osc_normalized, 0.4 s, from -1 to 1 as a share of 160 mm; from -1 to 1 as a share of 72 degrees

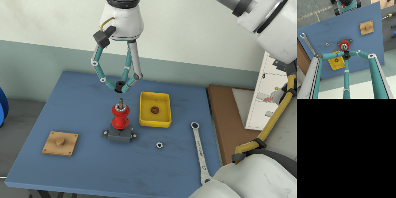R 479 -149 192, 1 0 -100, 75 66 1, 18, tips 0 -15 199, 13 7 199, -14 9 199. Camera 86 -187 554, 70 -6 -71, 2 -99 11

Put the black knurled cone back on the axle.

[-0.056, -0.010, -0.052, 0.001, 0.004, 0.006, 0.96, 0.000, 0.000, 0.000, 0.000, 0.000, 0.000, 0.000, 0.000, 0.000]
